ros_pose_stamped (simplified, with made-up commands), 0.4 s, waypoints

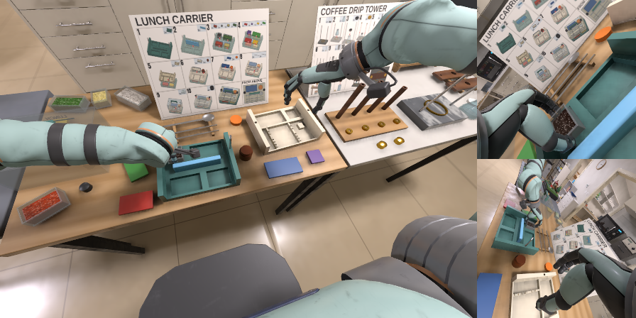R 451 -281 213, 0 0 -100, 67 74 0, 56, tips 12 5 105, 18 73 106, 3 73 105. L 508 56 37, 1 4 -100, -100 2 0, 44, tips 13 -8 104, 17 -65 105, 4 -65 105. Base. Camera 181 -24 508, 47 -19 -86, -28 -96 6
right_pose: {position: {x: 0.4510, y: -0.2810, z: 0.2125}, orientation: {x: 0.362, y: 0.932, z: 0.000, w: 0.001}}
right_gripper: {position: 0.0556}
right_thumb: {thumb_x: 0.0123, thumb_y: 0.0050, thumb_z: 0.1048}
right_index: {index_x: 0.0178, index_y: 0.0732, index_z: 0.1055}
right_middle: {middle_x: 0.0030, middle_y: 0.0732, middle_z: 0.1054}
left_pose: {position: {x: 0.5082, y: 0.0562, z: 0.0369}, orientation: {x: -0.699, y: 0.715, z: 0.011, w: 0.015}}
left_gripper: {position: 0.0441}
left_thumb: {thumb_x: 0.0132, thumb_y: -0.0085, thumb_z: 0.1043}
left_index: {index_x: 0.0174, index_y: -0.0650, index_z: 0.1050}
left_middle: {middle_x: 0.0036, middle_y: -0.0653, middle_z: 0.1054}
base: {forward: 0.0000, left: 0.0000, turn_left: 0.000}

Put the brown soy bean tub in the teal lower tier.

right_pose: {position: {x: 0.4514, y: -0.2806, z: 0.2129}, orientation: {x: 0.362, y: 0.932, z: 0.000, w: 0.000}}
right_gripper: {position: 0.0561}
right_thumb: {thumb_x: 0.0132, thumb_y: 0.0043, thumb_z: 0.1047}
right_index: {index_x: 0.0170, index_y: 0.0734, index_z: 0.1055}
right_middle: {middle_x: 0.0031, middle_y: 0.0733, middle_z: 0.1054}
left_pose: {position: {x: 0.5074, y: 0.0563, z: 0.0351}, orientation: {x: -0.699, y: 0.715, z: 0.011, w: 0.014}}
left_gripper: {position: 0.0507}
left_thumb: {thumb_x: 0.0131, thumb_y: -0.0045, thumb_z: 0.1043}
left_index: {index_x: 0.0176, index_y: -0.0679, index_z: 0.1051}
left_middle: {middle_x: 0.0034, middle_y: -0.0688, middle_z: 0.1055}
base: {forward: -0.0004, left: 0.0007, turn_left: 0.000}
